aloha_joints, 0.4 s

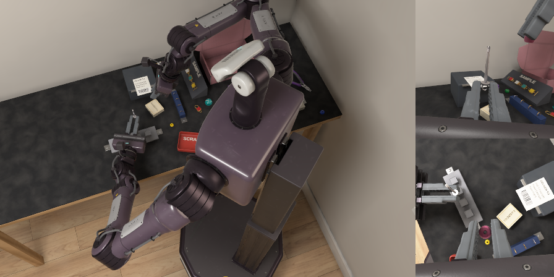R joints 79 53 -83 126 -70 -23 -53, 451 -109 225, 37 24 -90, 51 -86 -2, 17. L joints 36 43 -88 89 23 28 -130, 482 -15 142, 42 -91 4, -91 -42 0, 11. Torso joints 860. Base. Camera -127 502 1521, 22 -39 -90, -85 -53 2
[0.624, 0.750, -1.540, 1.556, 0.400, 0.495, -2.269, 0.10, 1.371, 0.929, -1.448, 2.197, -1.229, -0.396, -0.932, 0.15, 0.860, 0.000, 0.000, 0.000]

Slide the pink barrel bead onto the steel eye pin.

[0.624, 0.751, -1.540, 1.558, 0.401, 0.494, -2.270, 0.00, 1.440, 0.675, -1.514, 2.072, -1.272, -0.442, -0.727, 0.12, 0.860, 0.000, 0.000, 0.000]
